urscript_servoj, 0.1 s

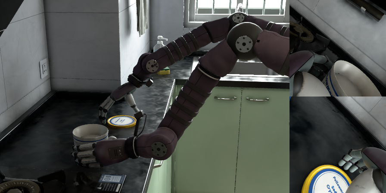R joints 21 62 28 66 -43 25 -9, 807 -250 11, 2 4 -100, 92 39 3, 114, tips 15 -30 134, 21 115 137, 3 116 138, -12 116 133, -29 116 115. L joints -20 69 -24 87 3 -46 80, 832 90 63, 66 -68 -31, -72 -70 0, 100, tips 15 19 139, 21 -97 141, 4 -96 141, -13 -94 137, -28 -93 121. Torso joints 528. Camera 494 1206 611, 14 -94 -32, -99 -15 -1
servoj([0.3699, 1.0790, 0.4859, 1.1581, -0.7532, 0.4330, -0.1549]) # right
rq_move(0) # right
set_thumb([0.015, -0.030, 0.134]) # right
set_index([0.021, 0.115, 0.137]) # right
set_middle([0.003, 0.116, 0.138]) # right
set_ring([-0.012, 0.116, 0.133]) # right
set_little([-0.029, 0.116, 0.115]) # right
servoj([-0.3468, 1.2021, -0.4112, 1.5171, 0.0486, -0.8092, 1.3893]) # left
rq_move(32) # left
set_thumb([0.015, 0.019, 0.139]) # left
set_index([0.021, -0.097, 0.141]) # left
set_middle([0.004, -0.096, 0.141]) # left
set_ring([-0.013, -0.094, 0.137]) # left
set_little([-0.028, -0.093, 0.121]) # left
set_torso([0.528])

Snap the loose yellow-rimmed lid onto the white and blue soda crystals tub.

servoj([0.3695, 1.0758, 0.4868, 1.1593, -0.7517, 0.4363, -0.1543]) # right
set_thumb([0.015, -0.031, 0.134]) # right
set_index([0.021, 0.116, 0.137]) # right
set_middle([0.005, 0.116, 0.138]) # right
set_little([-0.029, 0.117, 0.115]) # right
servoj([-0.3464, 1.2024, -0.4102, 1.5178, 0.0475, -0.8107, 1.3899]) # left
rq_move(64) # left
set_thumb([0.013, 0.003, 0.143]) # left
set_index([0.020, -0.080, 0.141]) # left
set_middle([0.005, -0.087, 0.140]) # left
set_ring([-0.013, -0.090, 0.137]) # left
